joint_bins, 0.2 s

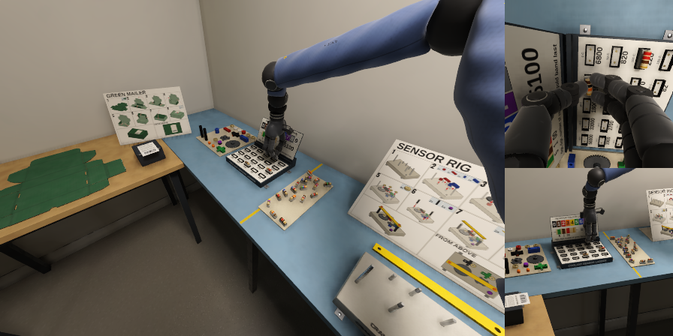R joints 119 9 -124 86 -66 28 24, 849 14 76, 2 -4 -100, -76 64 -4, 2, tips 0 -13 176, 15 10 178, -15 14 178. Torso joints 532. Camera 143 12 540, 77 13 -62, 16 -99 0

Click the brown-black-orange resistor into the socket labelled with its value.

127 127 128 127 128 127 128 0 128 128 128 128 128 128 128 128 128 128
